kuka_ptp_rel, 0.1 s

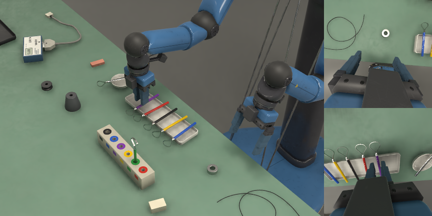R joints -11 33 79 0 -114 1, 595 -115 50, -5 0 -100, 17 -99 -1, 20. L joints 6 0 132 3 -109 -5, 465 248 96, 39 0 -92, 0 -100 0, 94. Torso joints 635. Camera 1256 1006 1227, -40 -61 -68, -83 55 0

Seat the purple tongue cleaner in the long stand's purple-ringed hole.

R: PTP_REL {A1 0.00, A2 0.08, A3 -0.19, A4 0.00, A5 0.09, A6 0.00}
L: PTP_REL {A1 0.01, A2 0.05, A3 -0.11, A4 0.00, A5 0.03, A6 -0.01}
